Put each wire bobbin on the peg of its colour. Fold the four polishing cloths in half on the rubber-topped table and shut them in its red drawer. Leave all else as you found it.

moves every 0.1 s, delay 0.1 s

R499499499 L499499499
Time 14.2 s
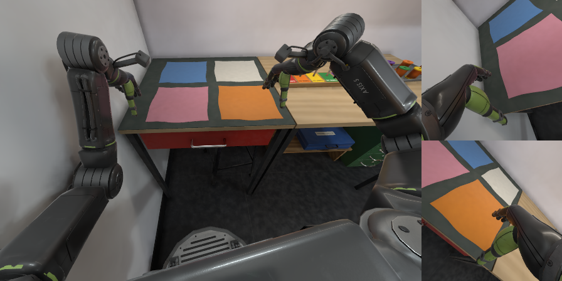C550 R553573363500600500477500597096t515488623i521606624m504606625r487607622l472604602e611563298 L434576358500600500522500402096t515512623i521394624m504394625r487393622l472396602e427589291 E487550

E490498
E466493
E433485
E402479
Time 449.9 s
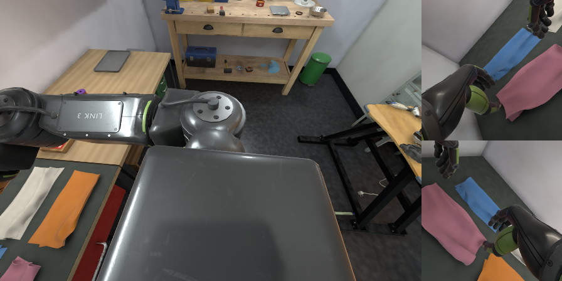C557 R355624232495600499401495488037t515521624i521573625m504573625r487574621l472575610e423549297 L347623186495600502593505463038t515479624i521427625m504427625r487426622l472424610e438609166 E417557

E624496
E643495
E654494
E656494
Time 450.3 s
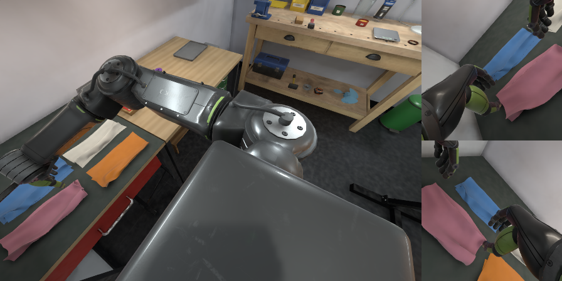C556 R372624300495600502407495536037t515521624i521573625m504573625r487574621l472575610e462550325 L342623263496600504564505424038t514479624i521427625m504427625r487426622l472424610e414610203 E446556

E649495
E633496
E609497
E580497
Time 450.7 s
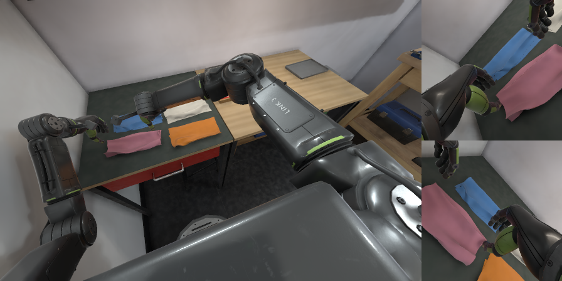C555 R440624363497600505449495586037t515521624i521573625m504573625r487574621l472575610e526550327 L394623352499600505504505400038t514479624i521427625m504427625r487426622l472424610e413610261 E484555

E547498
hold
hold
hold
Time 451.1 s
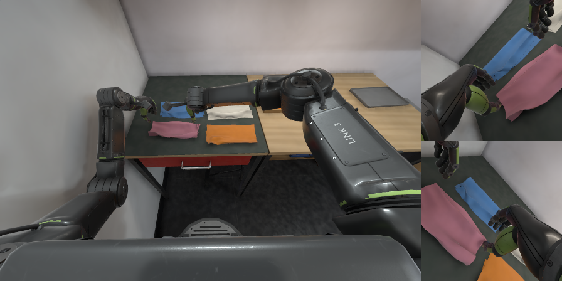C554 R477624374499600505474495596037t515521624i521573625m504573625r487574621l472575610e550550316 L429623375501600505477505403038t515479624i521427625m504427625r487426622l472424610e423610282 E499554

hold
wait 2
R504498498 L503498497
R507498497 L505498494501500500500
R514497495 L510499488502499499500
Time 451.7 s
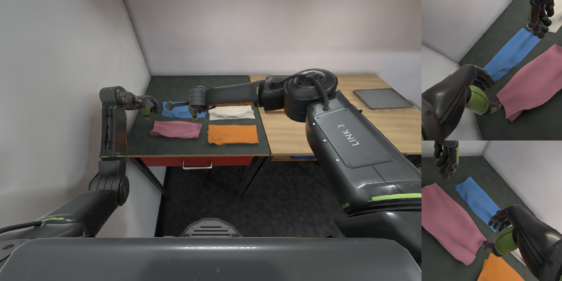C554 R479624374499600505475495597038t515521624i521573625m504573625r487574621l472575610e552550316 L432623376501600505476505403038t514479624i521427625m504427625r487426622l472424610e424610283 E500554

R521496493 L515500482504499499500
R526495492 L518500478505499499500
R528496491 L519499477505498499500t500499500i500501500l500501500
R528496490 L520500477505498499500e504513476
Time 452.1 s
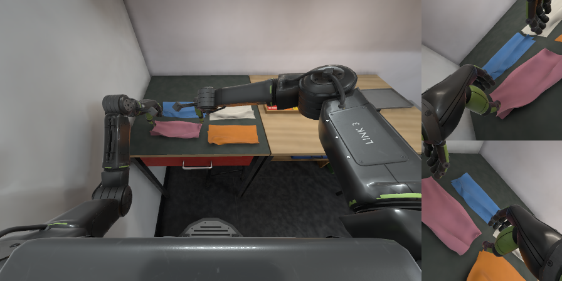C554 R487623372499600506475494597038t515521624i521573625m504573625r487574621l472575610e560548315 L437624370502599511477511403038t515479624i521427625m504427625r487426622l472424610e426616276 E500554

R528495491 L520501476505499499500t501498500r500501500e499511475
R528495491 L520501475505499499500t501500500m500501500e501511474
R528496491 L520501475505498499500t500499500e501510474
R528496491 L522502474506498499500e499509472
